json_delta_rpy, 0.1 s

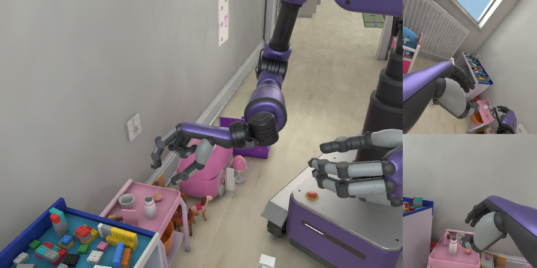R 665 -443 442, 66 -27 -70, 20 -84 51, 53, tips 26 42 218, 42 121 220, 11 122 219, -17 70 116, -37 69 104. L 530 3 630, 20 -93 -31, -96 -25 13, 53, tips 26 -42 218, 42 -121 220, 11 -122 219, -17 -71 116, -37 -69 104. Camera 1165 252 1078, -59 -62 -51, -71 70 -4

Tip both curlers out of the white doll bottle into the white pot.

{"right": {"position": {"x": 1.2, "y": 0.7, "z": -1.6}, "rotation": {"roll": 3.2, "pitch": -1.3, "yaw": -2.3}}}
